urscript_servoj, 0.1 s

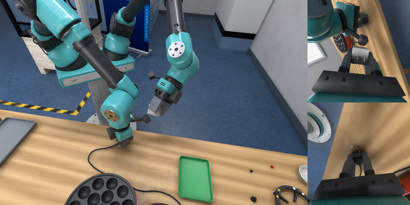R joints -16 57 91 -30 42 -52, 687 -72 14, 0 0 -100, 100 3 0, 22. L joints -9 46 82 35 40 -13, 715 62 156, 20 -69 -70, 1 71 -70, 35. Camera 1034 -163 565, -60 39 -69, 50 86 5
servoj([-0.2788, 0.9949, 1.5879, -0.5221, 0.7263, -0.8989]) # right
rq_move(194) # right
servoj([-0.1566, 0.8013, 1.4388, 0.6028, 0.7065, -0.2341]) # left
rq_move(161) # left

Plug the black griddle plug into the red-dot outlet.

servoj([-0.2810, 0.9891, 1.5876, -0.5182, 0.7319, -0.9018]) # right
rq_move(216) # right
rq_move(184) # left
